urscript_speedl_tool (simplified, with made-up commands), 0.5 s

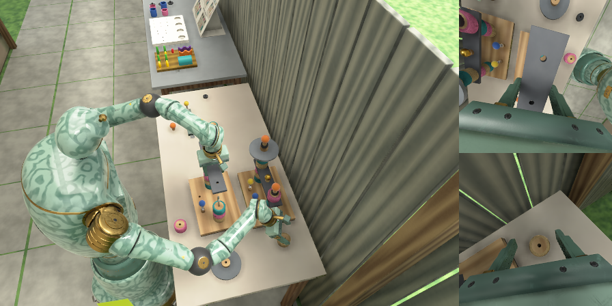R 240 1212 535, 63 77 -10, -16 0 -99, 78. L -60 991 693, 0 100 0, -97 0 -26, 55. Base. Camera 1309, 0 79 62, 100 0 0

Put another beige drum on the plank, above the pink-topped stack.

right: speedl(in_tool([0.000, 0.000, 0.000, 0.00, 0.00, 0.00]), a=5)
right: rq_move(74)
left: speedl(in_tool([0.000, 0.000, 0.045, 0.00, 0.00, 0.00]), a=5)
left: rq_move(157)
set_base([0.000, 0.000, 0.000])
